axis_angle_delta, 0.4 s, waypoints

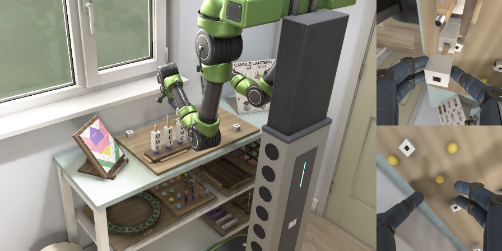R 622 -210 201, 0 0 -100, -88 48 0, 43, tips 0 -30 145, 12 29 146, -12 29 147. L 467 70 222, -21 -37 -90, 98 -5 -21, 26, tips 0 22 144, 12 -22 146, -12 -22 146. Base. Camera -824 1084 1075, 67 -55 -49, -62 -78 3

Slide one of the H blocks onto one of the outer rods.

right position: 0.0 0.0 0.0; rotation: -0.98 -0.18 -0.05 0.2; gripper: 4.2; thumb: 0.0 0.0 0.0; index: 0.0 0.0 0.0; middle: 0.0 0.0 0.0
left position: 0.0 0.0 -1.7; rotation: 0.09 -0.41 0.91 1.2; gripper: 1.1; thumb: 0.0 -1.6 -0.6; index: 0.0 1.4 -0.4; middle: 0.0 1.5 -0.5
base: 0.0 0.0 0.0
